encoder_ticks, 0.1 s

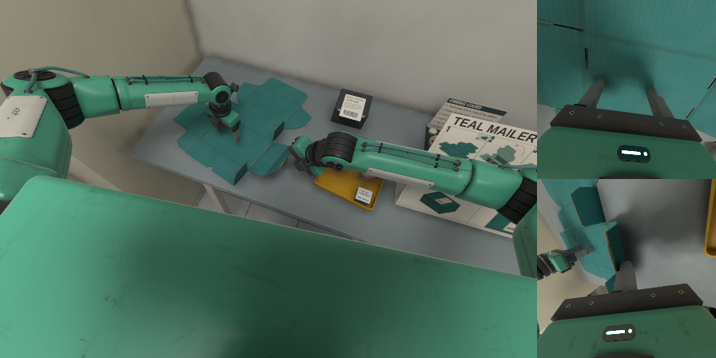R joints 59 32 -91 111 46 -48 111, 496 30 80, 25 56 -79, -32 -72 -61, 0. L joints 68 44 -95 87 74 -69 23, 602 274 15, 0 0 -100, -41 -91 0, 80. Torso joints 717. Base. Camera 114 12 688, 44 10 -89, 21 -98 0
2723,2413,1008,3316,2570,1506,3313,0,2820,2545,966,3035,2892,1265,2308,80,717,0,0,2048

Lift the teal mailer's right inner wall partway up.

2789,2335,1013,3276,2657,1412,3317,0,2813,2542,964,3029,2892,1272,2305,80,716,0,0,2048
